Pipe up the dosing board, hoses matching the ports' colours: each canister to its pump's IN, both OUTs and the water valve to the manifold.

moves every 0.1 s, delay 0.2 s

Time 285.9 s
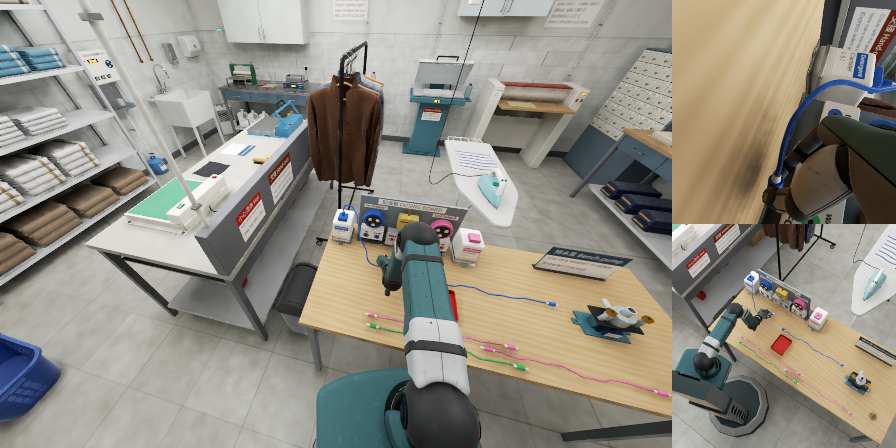C543 R567719420564556554434503575004t516532624i516558625m506544565e551602347

R486474505490490489500
R483483505489489489500
R479489505490488489500
R477493505491487490500
R475495504491487490500
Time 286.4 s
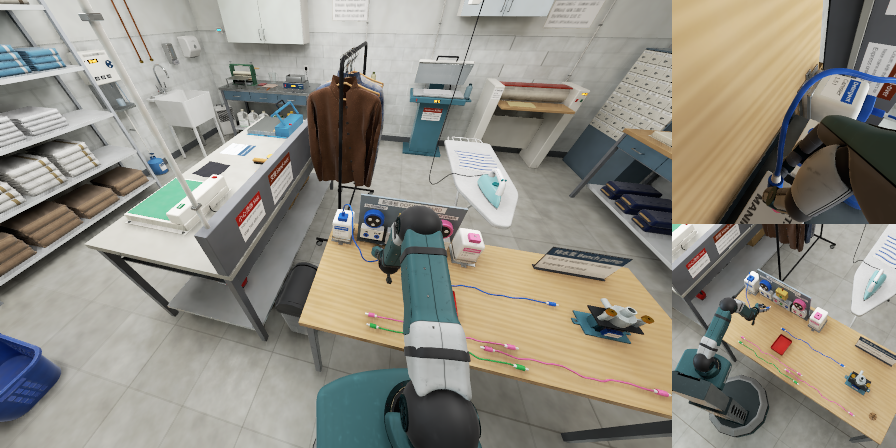C543 R559707423564553556425527560005t516532624i516558625m507545563e546587343

R474496504491487490500
R473497504491486490500
R473497504491486491500
R473497503491486491500
R474498504492486491500
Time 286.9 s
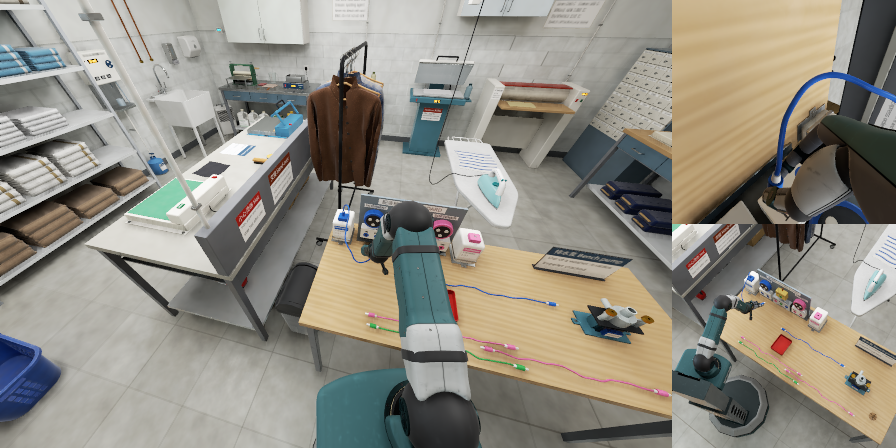C543 R546704425558552563420549535005t516532624i516558625m507545563e539584342

R474501506492486491500
R478506514493488492500
R484511520494490494500
R493514522
R500514519499499499500
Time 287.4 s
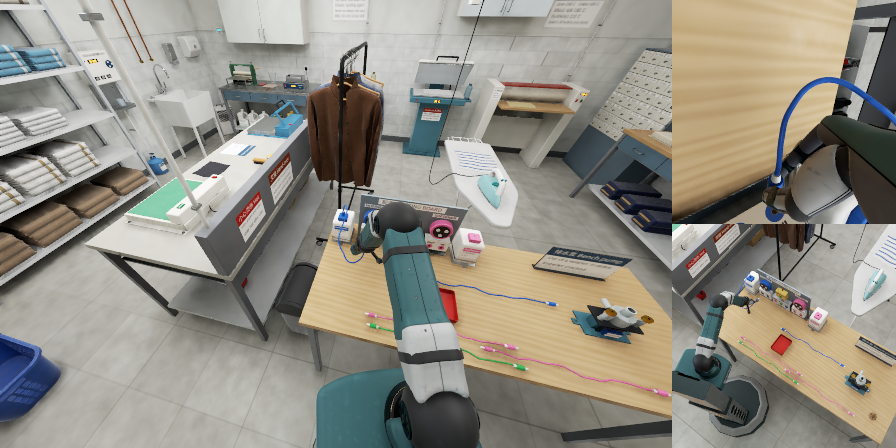C543 R534706431551552568423563509005t516532624i516558625m507545563e533587343

R502510512
hold
hold
hold
hold
